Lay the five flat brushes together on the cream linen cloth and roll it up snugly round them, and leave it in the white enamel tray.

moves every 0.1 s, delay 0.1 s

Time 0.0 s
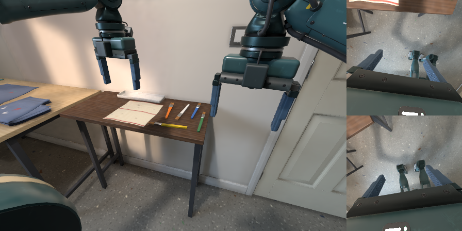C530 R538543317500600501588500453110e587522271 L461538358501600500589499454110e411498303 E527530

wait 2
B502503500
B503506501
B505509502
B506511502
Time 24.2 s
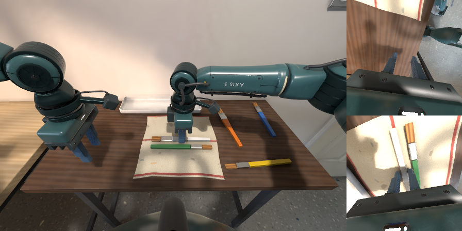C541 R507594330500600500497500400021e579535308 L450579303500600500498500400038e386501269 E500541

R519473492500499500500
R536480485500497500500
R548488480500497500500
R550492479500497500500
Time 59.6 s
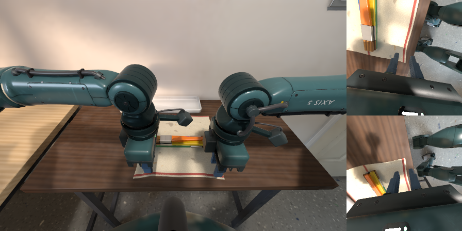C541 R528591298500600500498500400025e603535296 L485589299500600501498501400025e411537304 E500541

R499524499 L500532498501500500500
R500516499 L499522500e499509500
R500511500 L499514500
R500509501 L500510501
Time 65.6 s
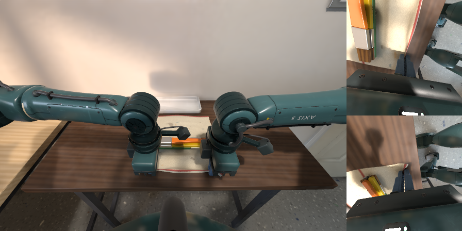C541 R528599302500600502497502400004e603540297 L485600302500600502497502400003e410543305 E500541

hold
hold
hold
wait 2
R501503494 L499503494
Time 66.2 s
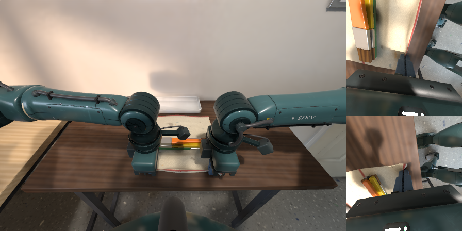C541 R528599302499600502498502400002e603540297 L485600302500600502497502400002e410543305 E500541

R501496489498500499500e500493500 L500496489498500501500
R501481494 L501480494
R501467506 L502465507
R502463520 L502461521
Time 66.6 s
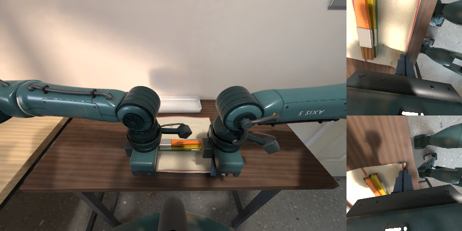C541 R528591300500600500498500400001e603534296 L486591300500600501497501400002e411538305 E500541

R503468529499500500500 L502467530
R503477537 L502476538
R502487542 L503486544e506491502
R502500545 L503500546
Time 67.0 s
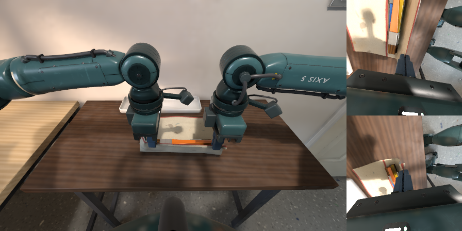C541 R529581315500600499498499400001e602531296 L487581315500600500497500400002e413533305 E500541

R502512543 L502513544
R502523532 L501524533
R501528520 L501529521
R500526509 L500527510
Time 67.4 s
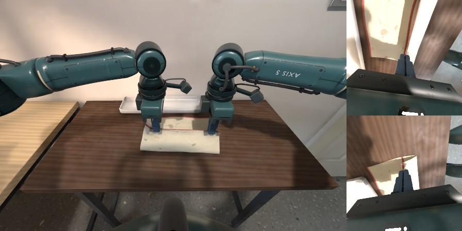C541 R530589328500600499498499400002e599535299 L487589330500600500497500400002e416538307 E500541

R500520503501500500514 L500521503500500500514
R500512500500500500511 L500512500500500500511
hold
R500501500
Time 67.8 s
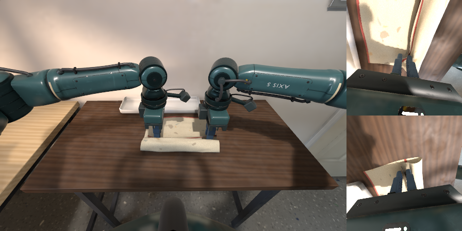C541 R530594329500600499498499400012e598538299 L487594331500600500497500400013e416541307 E500541

R500501501 L500501501
R500501507 L500501506
R500500515500500500513 L500500513500500500513
R501491524 L501490522
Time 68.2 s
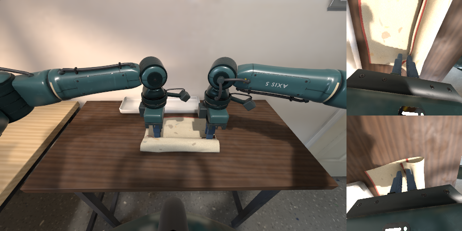C541 R530594332500600499498499400015e597538300 L487594333500600500497500400015e417541307 E500541

R501481532e488490506 L501480530
R500482541501500500500e483489508 L501481539
R500489545 L500489543
R501496537 L500495536
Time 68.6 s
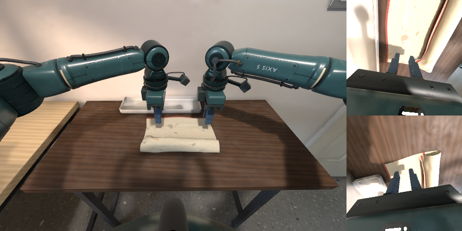C541 R530588348500600499497499400026e590535303 L488588348500600500497500400026e424538309 E500541

R501497525 L500496524
R501499512 L501498511
hold
hold
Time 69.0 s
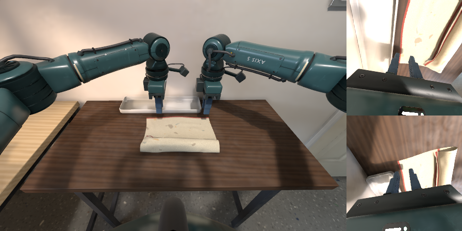C541 R531587355500600499497499400026e586535305 L488587355500600500497500400026e428537310 E500541

hold
R498505502500500500497 L498506501499499500500
R497512505499500500500 L496512503e499503500
R495521507498500500500 L494521505499500500500e500507501
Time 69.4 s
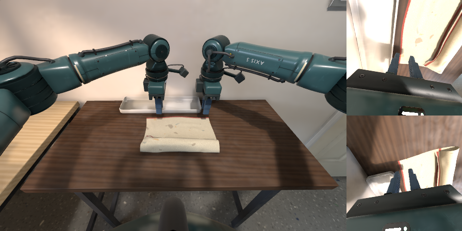C541 R530589356500600499497499400023e585536306 L487589355500600500498499400026e428538310 E500541

R495526507 L493526505499500500500e498510500
R496524505499500500500 L495524503
R499517502 L498517501499500500500
R500512500 L500512500
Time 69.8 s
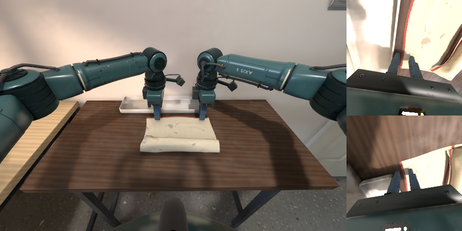C541 R529598358500600497498497400023e582540307 L485598357500600498498498400026e428542310 E500541

R500510499 L500509499
R500508496 L500505497
R500508494499500500494 L500505495500500500492
R500508493 L500505494
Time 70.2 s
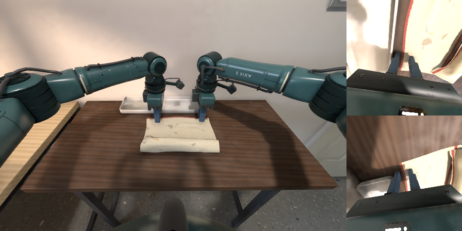C541 R529599357500600498498498400017e583541307 L485600356500600498498498400023e427543310 E500541

R500508495500500500493 L500505494500500500488
R500508494 L500505496
R501508496499500500496 L500505497500500500496
L500505497
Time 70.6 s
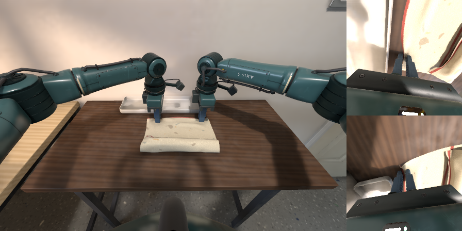C541 R528599355500600498498498400004e584541307 L486599354500600499498499400004e426543310 E500541

hold
L499505499499500501500
R501508499499500500495 L499505499499500501495
hold
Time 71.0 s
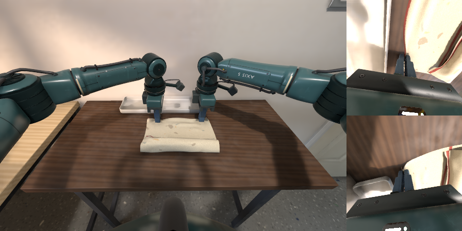C541 R528599355499600498498498400001e584541307 L485599354500600499498499400002e425543310 E500541

L500505500
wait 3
R501500498500500499500 L500498499
R501490496501500499500 L500489496500500500500
R501474491 L500474492502500500500
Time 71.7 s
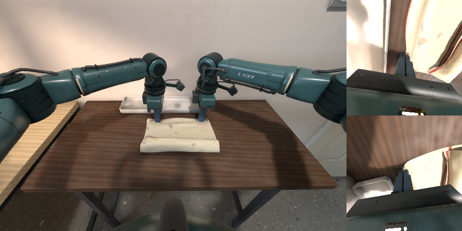C541 R528598354500600498498498400001e585540306 L485599353500600498498498400002e425542309 E500541

R500460486501500500500 L499462486
R500458479501500500500 L500461479501500500500
R501462472 L500465473e488480495
R501469464 L500471467
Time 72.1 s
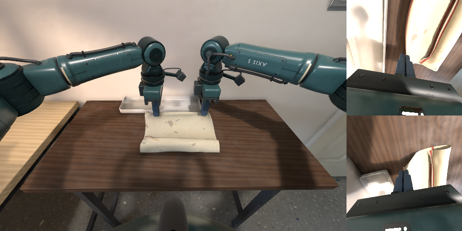C541 R528583347500600500498500400001e590532303 L486584346500600501498501400002e420535308 E500541

R500476459 L500477461
R500486455 L500488457
R500495453e516492489 L500496455
R500506453e515497490 L500506456
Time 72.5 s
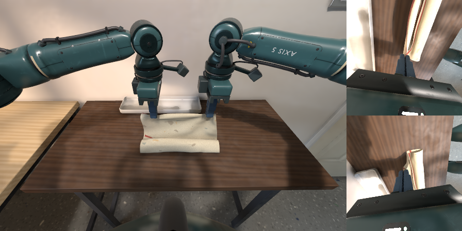C541 R528574330500600500498500400001e597528298 L485576329500600501497501400002e414532305 E500541

R501515455 L500515459e492504497
R501527461 L501527465e492508498
R500535469 L500534472e494513499
R499537481 L500536484
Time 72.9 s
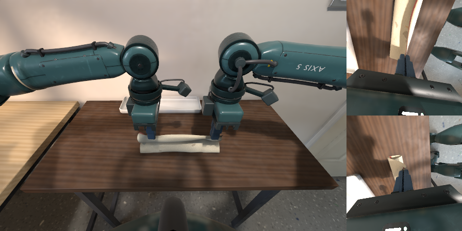C541 R528582312500600500498500400001e602531296 L485584313500600501498501400002e411535305 E500541

R500535492 L500533494
R500529498 L500526500
R500522501500500500514 L500519502501500500514
R500511501500500500511 L499511502501500500511
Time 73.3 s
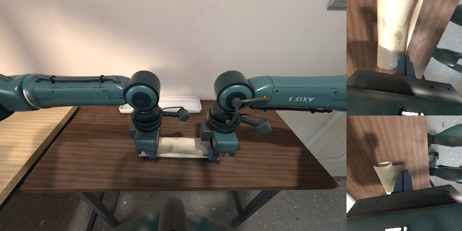C541 R528595309500600499498499400001e602537297 L485596310499600500498500400002e411541305 E500541

hold
R500500500 L500500500
hold
hold
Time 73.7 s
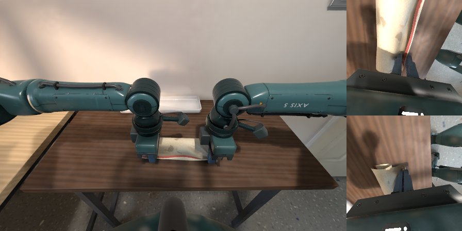C541 R528597309500600499498499400009e602538297 L485598311499600501498501400013e411541305 E500541

R500500499500500500503 L500500499500500500503
R500501494 L500501494
R500500489500500500540 L500500489500500500540
R502493489500500500540 L498494489500500500540
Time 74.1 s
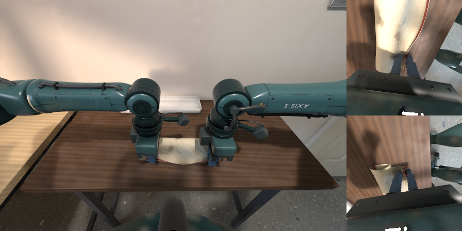C541 R528597308500600499498499400020e602538296 L485598309499600501498501400020e411542305 E500541

R505483494500500500540 L495485493500500500540
R509474508500500500540 L491475506500500500540
R513471521500500500540 L488470518499500500540
R515478533500500500533 L486476530499500500532
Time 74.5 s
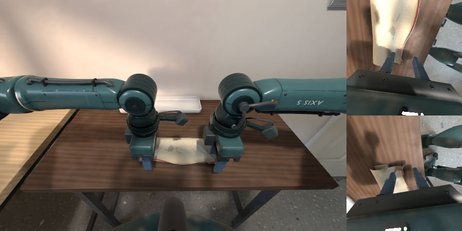C541 R531589308500600499498499400056e605534294 L483590309500600501498501400056e408537303 E500541

R515488537 L486486535
R512495532 L489494530
R508497521 L493496519
R503498509 L497498509
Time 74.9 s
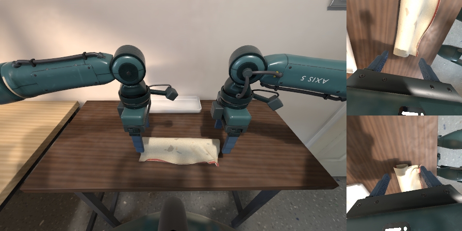C541 R537584321500600499498499400084e606534293 L478585321500600500497500400084e406536302 E500541

hold
hold
hold
hold
R500509499e500500500 L499509498
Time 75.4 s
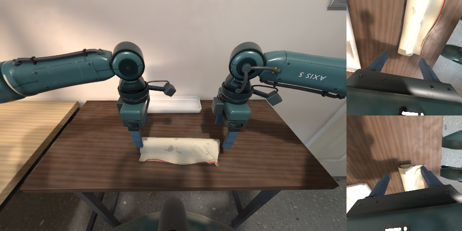C541 R537584323500600499498499400084e606533293 L477584323500600500497500400084e406536302 E500541

R499518497 L499518497
R499527497 L498527498
R500531498 L499531499
R500526499 L500526500e499510500
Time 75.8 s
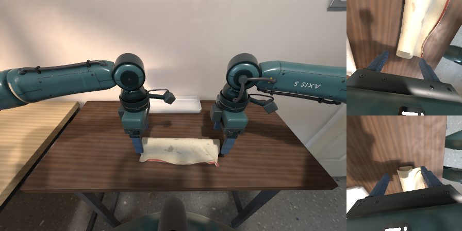C541 R537593322500600499498499400084e606538293 L477593322500600500498500400084e405541302 E500541

R500517499 L500517500e500504501
R500508500 L500508500
hold
hold
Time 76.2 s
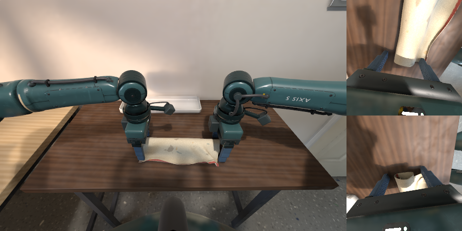C541 R537599322500600499498499400084e606540293 L477599322500600500498500400084e405542302 E500541

R500500500500500500497 L500500500500500500497
hold
R500500500500500500497 L500500500500500500497
hold
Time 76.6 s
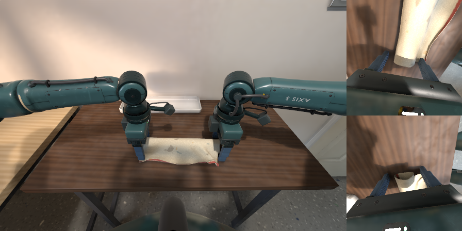C541 R537599322500600499498499400078e606540294 L477599322500600500498500400078e405542302 E500541

R500500500500500500497 L500500500500500500497
hold
R500500500500500500497 L500500500500500500497
hold
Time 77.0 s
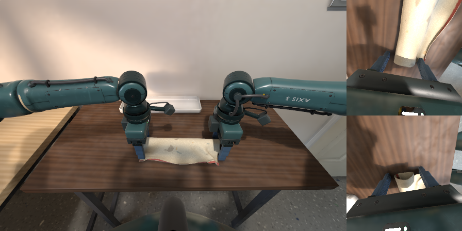C541 R537599322500600499498499400072e606540293 L477599322500600500498500400072e405542302 E500541

R500500500500500500497 L500500500500500500497
hold
R500500500500500500497 L500500500500500500497
hold
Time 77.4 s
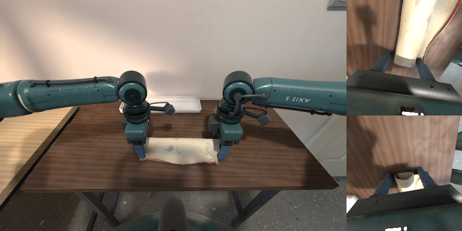C541 R537599322500600499498499400066e606540293 L477599322500600500498500400066e405542302 E500541

R500500500500500500497 L500500500500500500497
hold
R500500500500500500497 L500500500500500500497
hold
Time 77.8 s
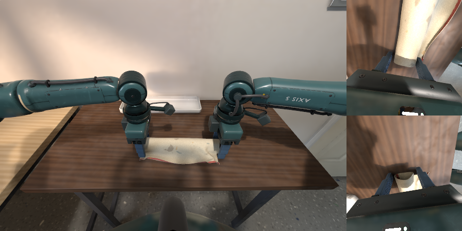C541 R537599322500600499498499400060e606540293 L477599322500600500498500400060e405542302 E500541

R500500500500500500497 L500500500500500500497
hold
R500500500500500500497 L500500500500500500497
hold
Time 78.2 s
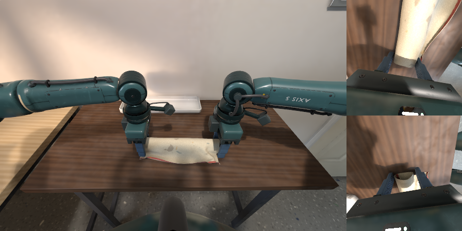C541 R537599322500600499498499400054e606540293 L477599322500600500498500400054e405542302 E500541

R500500500500500500497 L500500500500500500497
hold
R500500500500500500497 L500500500500500500497
hold
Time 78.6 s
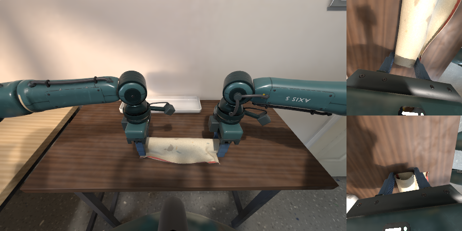C541 R537599322500600499498499400048e606540293 L477599322500600500497500400048e405542302 E500541

R500500500500500500497 L500500500500500500497
hold
R500500500500500500497 L500500500500500500497
hold
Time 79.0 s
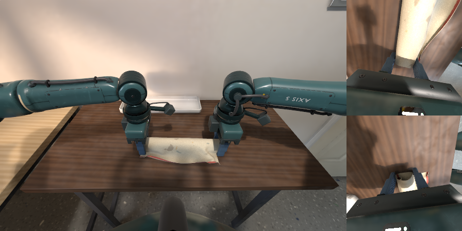C541 R537599322500600499498499400042e606540293 L477599322500600500497500400042e405542302 E500541

R500500500500500500497 L500500500500500500497
hold
R500500500500500500497 L500500500500500500497
hold
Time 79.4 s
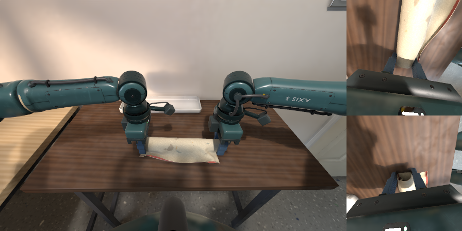C541 R537599322500600499498499400036e606540293 L477599322500600500497500400036e405542302 E500541

R500500500500500500497 L500500500500500500497
hold
R500500500500500500497 L500500500500500500497
hold
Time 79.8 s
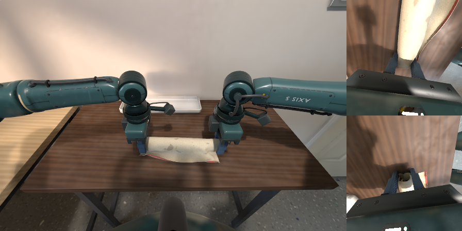C541 R537599322500600499498499400030e606540293 L477599322500600500497500400030e405542302 E500541

R500500500500500500497 L500500500500500500497
hold
R500500500500500500497 L500500500500500500497
hold
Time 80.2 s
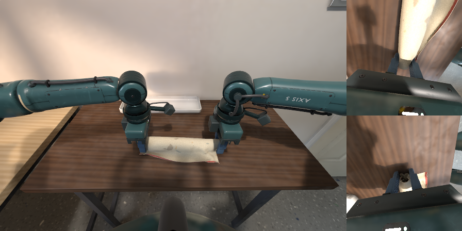C541 R537599322500600499498499400024e606540293 L477599322500600500497500400024e405542302 E500541

R500500500500500500497 L500500500500500500497
hold
R500500500500500500497 L499500500500500500497
hold
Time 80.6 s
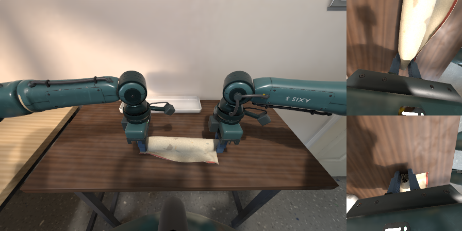C541 R537599322500600499498499400018e606540293 L477599322500600500497500400018e405542302 E500541

R500500500500500500497 L500500500500500500497
hold
R500500500500500500497 L500500500500499500497
hold
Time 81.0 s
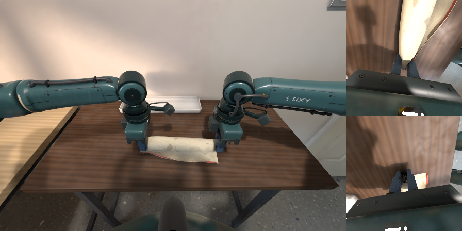C541 R537599322500600499498499400012e606540293 L477599322500600500498500400012e405542302 E500541

R500500500500500500497 L500500500500500500497
hold
R500500500500500500497 L500500500500500500497
hold
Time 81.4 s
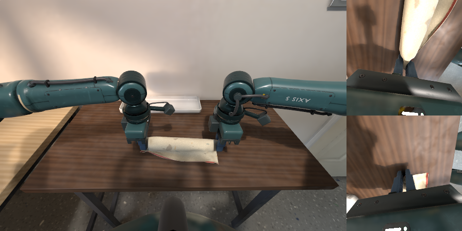C541 R537599322500600499498499400005e606540293 L477599322500600500498500400005e405542302 E500541

R500500500500500500497
hold
hold
R500495500 L500495500500500500490
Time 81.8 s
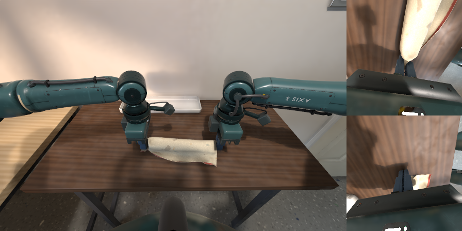C541 R537599322500600499498499400001e606540293 L477599322500600500498500400004e405542302 E500541

R500489500 L500489501
R500482500 L500482501
R500479500 L500479500
R500480500 L500480499
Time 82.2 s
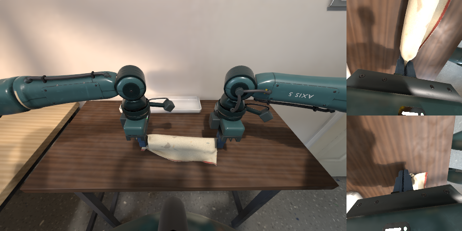C541 R537593322500600499498499400001e606537293 L477594322500600500498500400004e405540301 E500541

R500483501 L501483500
R500490500 L500490500
hold
hold
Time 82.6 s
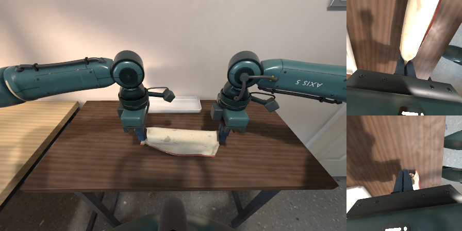C541 R537588322500600499498499400001e606535293 L476588322500600500498500400004e405537301 E500541

hold
hold
hold
hold
R498499507501500500500 L499499507501500500500
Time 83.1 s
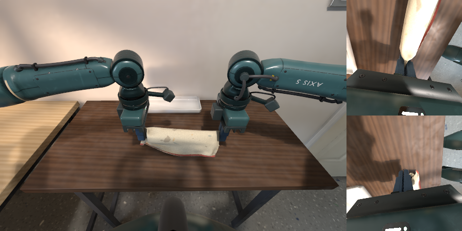C541 R537588322500600499498499400001e606535293 L477588322500600500498500400004e405538301 E500541

R496498515502500500500 L497498514502500500500
R493496526503500500500 L493497525503500500500
R491495534504500500500e484495511 L491495533504499500500
R489495539505499500500e482495512 L489494538505499500500
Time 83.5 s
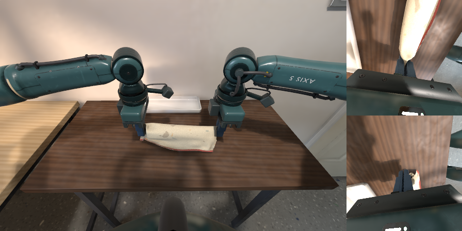C541 R535586330500600502498502400001e601534297 L475587330500600503498503400004e405537302 E500541

R489495540505499500500e479496513 L489494539505500500500
R489495540505499500500e479497512 L489495539505500500500
R490494540505500500500 L490495538505500500500
R490494540506500500500 L490494539505499500500
